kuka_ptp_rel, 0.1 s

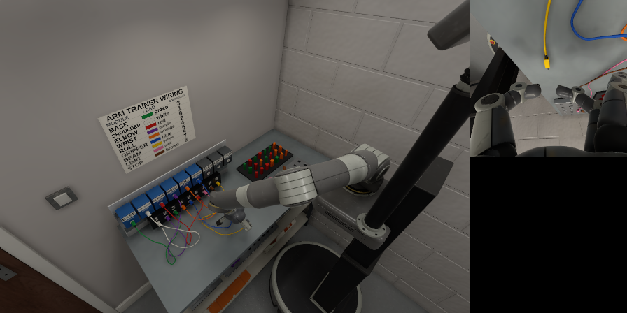R joints -82 71 -42 94 14 69 28, 387 308 85, -10 -48 -87, 95 -30 6, 25, tips 0 -25 157, 30 119 162, 0 23 160, -30 124 157. Torso joints 965. Base. Camera -53 759 1084, 56 -49 -67, -68 -74 -2

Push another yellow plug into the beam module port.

PTP_REL {A1 0.17, A2 0.82, A3 0.02, A4 -0.90, A5 0.07, A6 0.51, A7 0.86}
